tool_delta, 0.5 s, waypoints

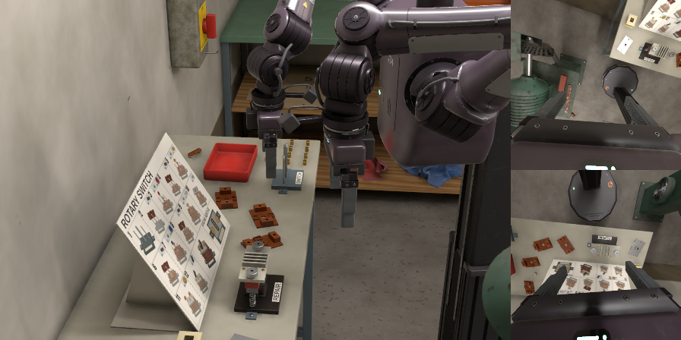R 14 743 1434, 0 100 0, 6 0 -100, 110. L 125 622 1055, 0 100 0, -6 0 100, 110. Base. Camera 1068, -1 47 88, 100 2 0

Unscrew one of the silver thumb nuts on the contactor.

R494515515499500578460 L500499500500500500500 B500499500
